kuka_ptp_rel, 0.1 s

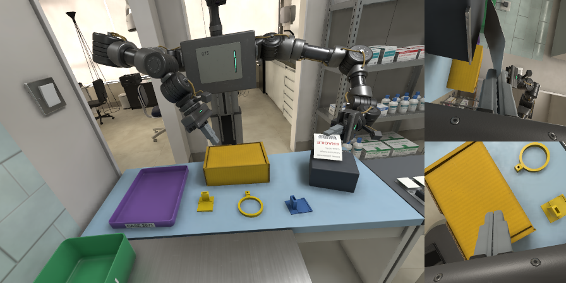R joints 107 22 -113 98 -41 9 -78, 584 -40 157, 18 47 -87, 94 -35 0, 0. L joints 55 69 -94 89 27 44 -16, 550 345 113, 48 -88 0, 0 0 100, 0. Torso joints 796. Base. Camera 1136 12 464, -87 -10 -49, -3 99 -14

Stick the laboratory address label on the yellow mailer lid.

R: PTP_REL {A1 0.03, A2 -0.04, A3 0.02, A4 0.05, A5 -0.03, A6 -0.04, A7 0.07}
R: GRIP(4.8)
L: PTP_REL {A1 -0.17, A2 -0.32, A3 0.11, A4 4.00, A5 -0.57, A6 -4.88, A7 -1.60}
L: GRIP(1.6)
